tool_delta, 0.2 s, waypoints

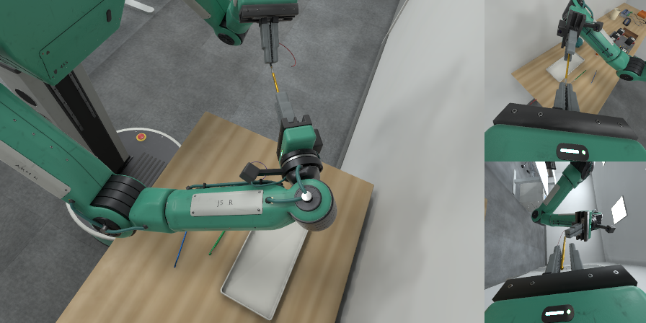R 105 439 376, -17 0 99, -9 -100 -1, 18. L 88 426 485, 13 62 -78, -99 0 -16, 3. Camera 754, 6 87 49, 100 -7 0

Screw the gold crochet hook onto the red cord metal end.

R502496501497501568489 L500500500501500499498
